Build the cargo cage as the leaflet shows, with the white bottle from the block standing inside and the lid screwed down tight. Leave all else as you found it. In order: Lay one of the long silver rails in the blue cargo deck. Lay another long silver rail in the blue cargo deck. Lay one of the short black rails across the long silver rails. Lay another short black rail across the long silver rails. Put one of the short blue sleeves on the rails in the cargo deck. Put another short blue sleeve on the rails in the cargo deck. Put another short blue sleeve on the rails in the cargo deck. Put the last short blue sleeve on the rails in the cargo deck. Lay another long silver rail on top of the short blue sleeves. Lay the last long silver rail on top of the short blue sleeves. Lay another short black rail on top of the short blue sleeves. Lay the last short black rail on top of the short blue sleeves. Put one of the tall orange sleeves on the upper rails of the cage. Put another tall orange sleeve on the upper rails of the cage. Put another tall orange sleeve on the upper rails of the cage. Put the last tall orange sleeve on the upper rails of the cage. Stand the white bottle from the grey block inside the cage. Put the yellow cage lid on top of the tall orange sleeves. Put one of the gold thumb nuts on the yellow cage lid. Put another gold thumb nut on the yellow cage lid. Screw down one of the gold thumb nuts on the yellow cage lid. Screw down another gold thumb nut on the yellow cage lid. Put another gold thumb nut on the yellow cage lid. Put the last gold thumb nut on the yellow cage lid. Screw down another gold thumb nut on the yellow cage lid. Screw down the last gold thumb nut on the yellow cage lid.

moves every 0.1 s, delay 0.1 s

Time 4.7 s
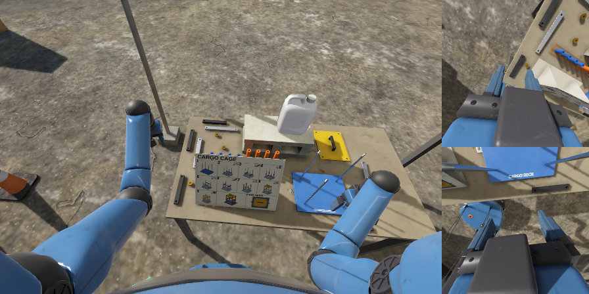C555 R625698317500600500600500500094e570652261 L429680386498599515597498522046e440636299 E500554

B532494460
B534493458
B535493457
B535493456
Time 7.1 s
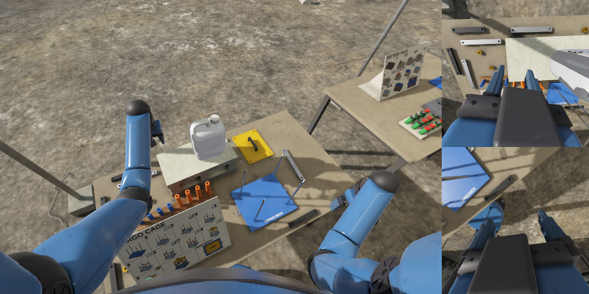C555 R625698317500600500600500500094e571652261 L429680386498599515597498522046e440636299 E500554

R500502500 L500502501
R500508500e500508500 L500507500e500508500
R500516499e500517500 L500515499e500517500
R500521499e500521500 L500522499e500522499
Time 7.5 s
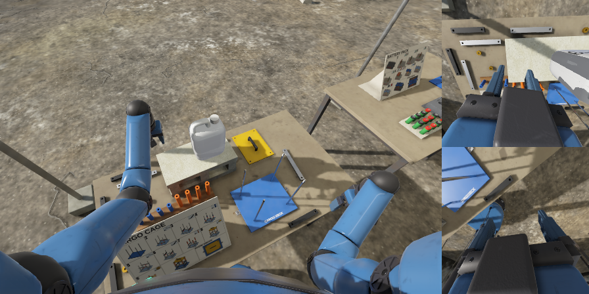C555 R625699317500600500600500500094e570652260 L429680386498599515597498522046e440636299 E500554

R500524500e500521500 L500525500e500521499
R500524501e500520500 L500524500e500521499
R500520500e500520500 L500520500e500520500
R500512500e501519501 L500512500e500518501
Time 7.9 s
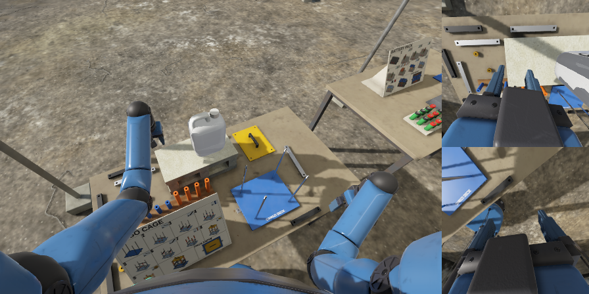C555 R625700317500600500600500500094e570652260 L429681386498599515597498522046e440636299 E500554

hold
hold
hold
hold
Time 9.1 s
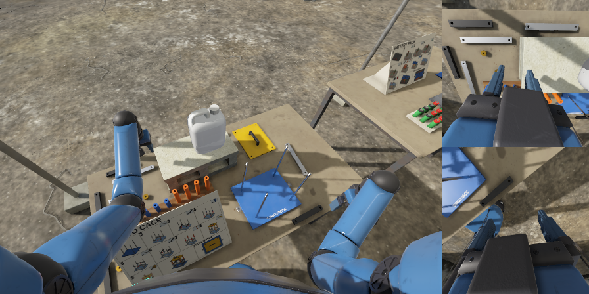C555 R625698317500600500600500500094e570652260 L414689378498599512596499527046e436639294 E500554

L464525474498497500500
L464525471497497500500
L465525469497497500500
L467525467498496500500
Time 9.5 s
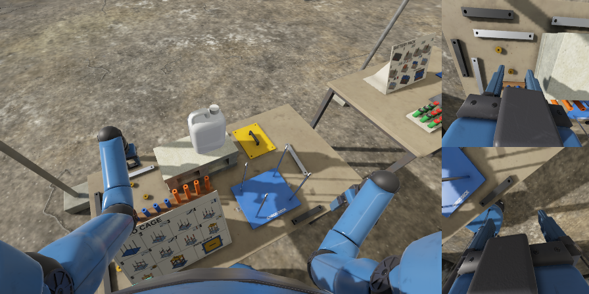C555 R625698317500600500600500500094e570652260 L398700366497600508595500531046e431641288 E500554

L469525466498496500500
L472525464498496500500
L473525463498497499500
L476524463498497499500
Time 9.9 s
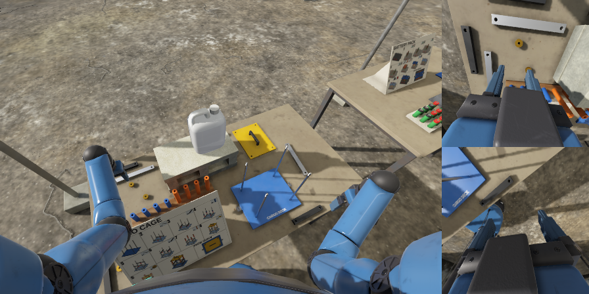C555 R625698317500600500600500500094e570652260 L386710353497600505593501536046e427645281 E500554

L479522464498497500500
L482520466498497500500
L486518469498497499500
L489515474498497499500
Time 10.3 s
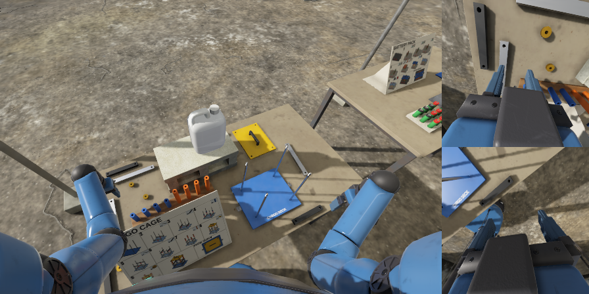C555 R625698317500600500600500500094e570652260 L376721336499600502591500541046e426647273 E500554

L492512478
L494510482499499500500
L495508486499499500500
L497505491
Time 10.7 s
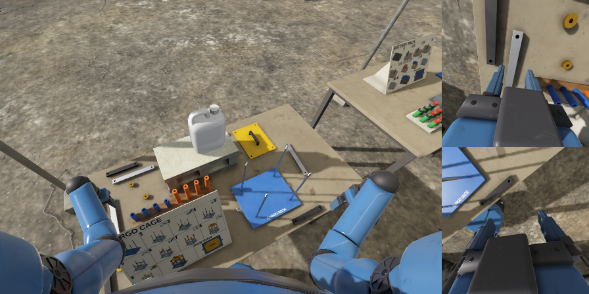C555 R625698317500600500600500500094e570652260 L373726326500600500590500543046e425648269 E500554

L499502495500499500500
L499500498
L500500499
hold
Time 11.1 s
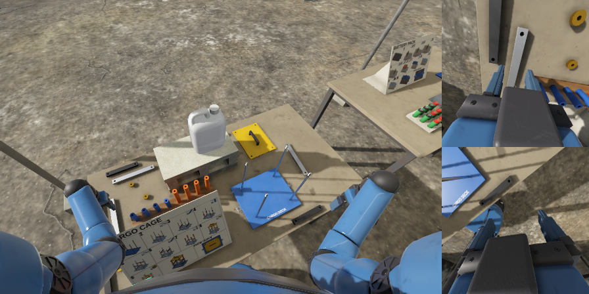C555 R625698317500600500600500500094e570652260 L372727324500600500590500544046e425648268 E500554

hold
hold
L500505501
L500511502
L500517502500501500500
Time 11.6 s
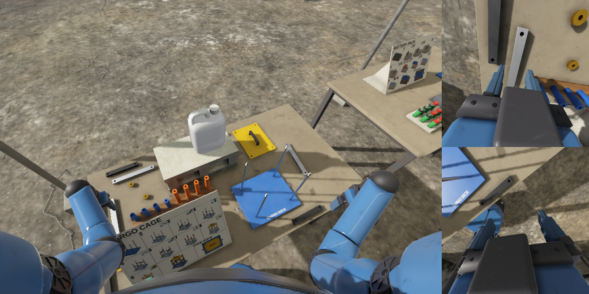C555 R625698317500600500600500500094e570652261 L372729325500600500590500544046e425648269 E500554

L500520502
L500521501
L500521501
L500518500
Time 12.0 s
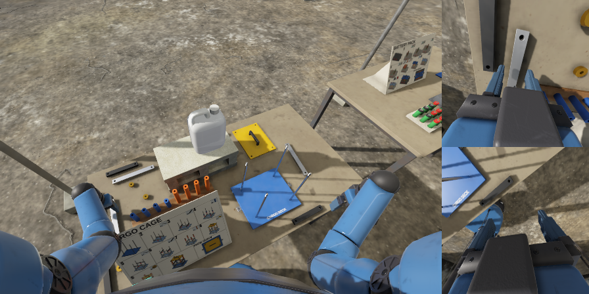C555 R625698317500600500600500500094e570652260 L372738325500600500590500543046e422647272 E500554

L500514500
L500510500
L500507500
hold
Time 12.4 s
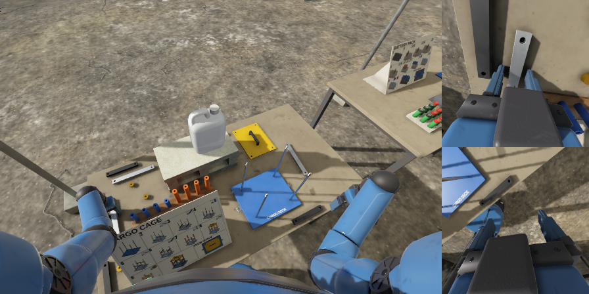C555 R625698317500600500600500500094e570652260 L372744326500600500590500543046e419644275 E500554

hold
L500500499500500500460
L500500499500500500460
L500499500500500500460
hold
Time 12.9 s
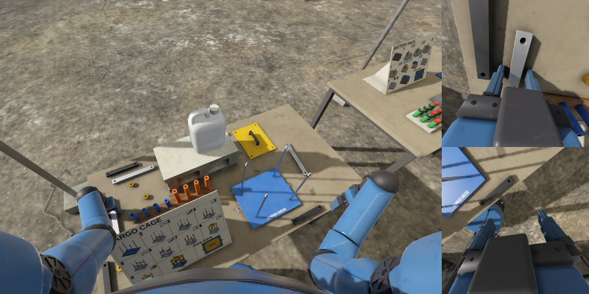C555 R625698317500600500600500500094e570652260 L372745325500600500590500543046e418644276 E500554

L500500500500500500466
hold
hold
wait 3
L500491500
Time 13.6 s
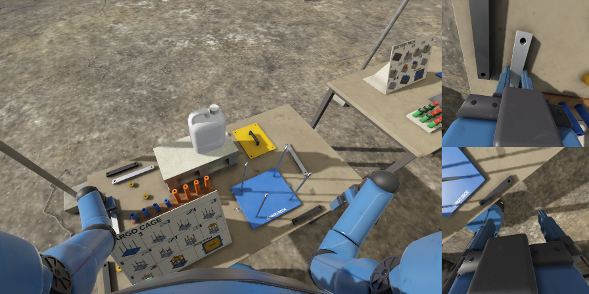C555 R625698317500600500600500500094e570652260 L372744325500600500590500543023e418644276 E500554

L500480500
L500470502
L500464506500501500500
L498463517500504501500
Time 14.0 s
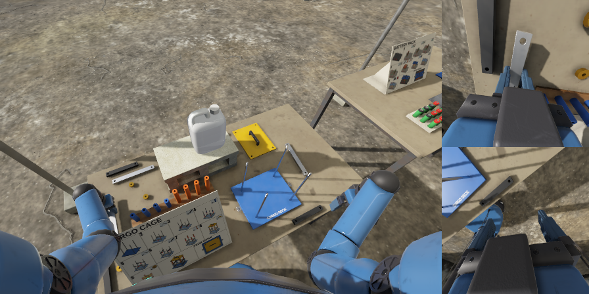C555 R625698317500600500600500500094e571652260 L372737326500600500590500543025e422647272 E500554

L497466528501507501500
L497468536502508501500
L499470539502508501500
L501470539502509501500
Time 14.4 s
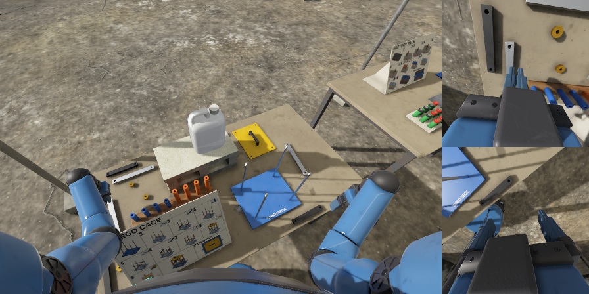C555 R625698317500600500600500500094e570652261 L371723335498600502593501536006e422645276 E500554

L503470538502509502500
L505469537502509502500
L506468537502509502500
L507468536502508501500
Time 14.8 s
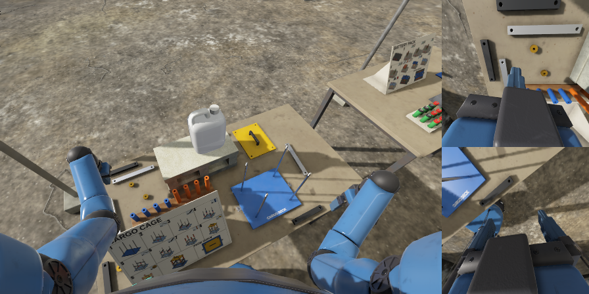C555 R625698317500600500600500500094e570652260 L372708354496600505598503522000e420640285 E500554

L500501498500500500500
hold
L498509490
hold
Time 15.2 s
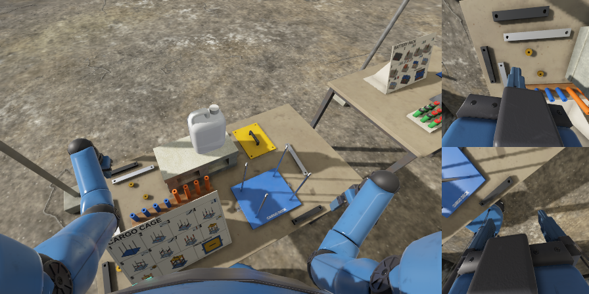C555 R625698317500600500600500500094e570652260 L373705357495600506598504519000e419639287 E500554

hold
L498506492499497500540
L496512484499495499540
L496516477499493499540
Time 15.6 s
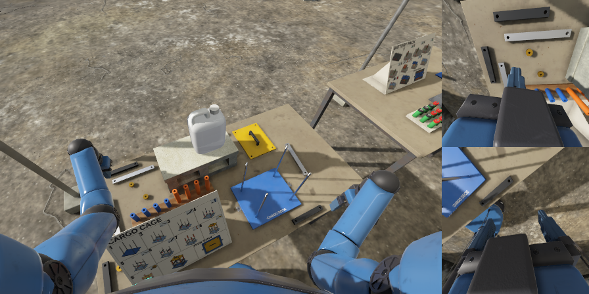C555 R625698317500600500600500500094e570652260 L372706356495600506598504520000e419639287 E500554

L496519473499492499540
L496522469499491498540
L497523466499491498537
L498522467498491499500
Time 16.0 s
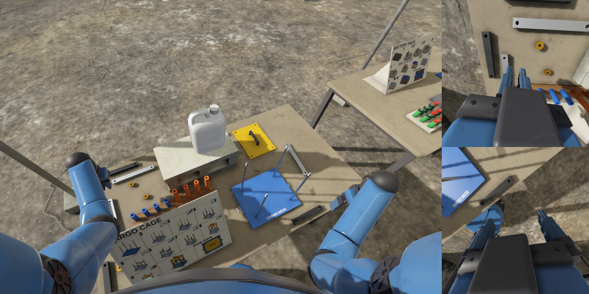C555 R625698317500600500600500500094e570652260 L371713347496600504595502530016e421643280 E500554

L500520470498491499500
L501517474499492499500
L501514478499494499500
L501510483499495499500
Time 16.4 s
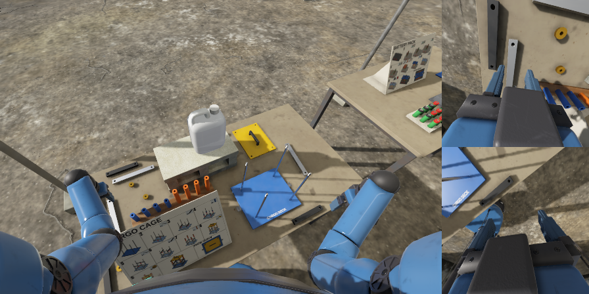C555 R625698317500600500600500500094e570652260 L370723331499600501590501544046e423647272 E500554

L501508487499496499500
L501505491
L501503495500499500500
L500501498500499500500
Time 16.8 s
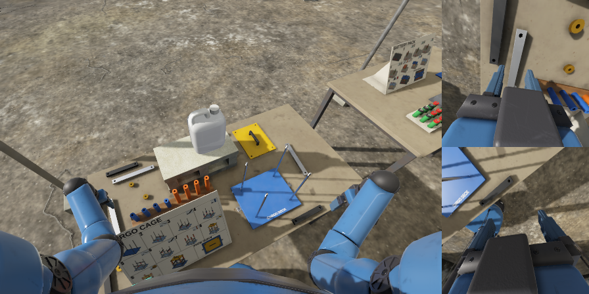C555 R625698317500600500600500500094e570652261 L371727325500600500587500549046e424648269 E500554

hold
hold
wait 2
L500505501
L500511501
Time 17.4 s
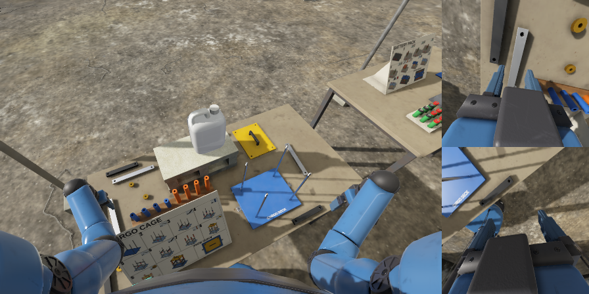C555 R625698317500600500600500500094e570652260 L371727325500600500587500550046e424648269 E500554

L500517502
L501520502
L500521501500501500500
L500521501
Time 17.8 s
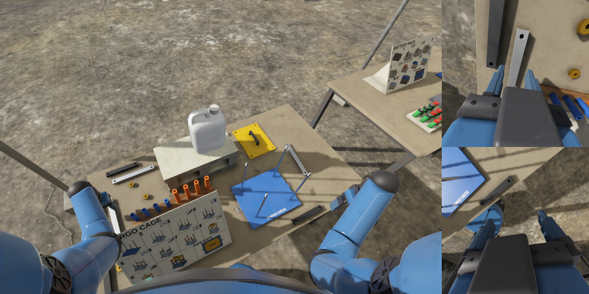C555 R625698317500600500600500500094e570652260 L371734326500600500587500550046e422647272 E500554

L500519500
L500515500
L500510500
L500506500
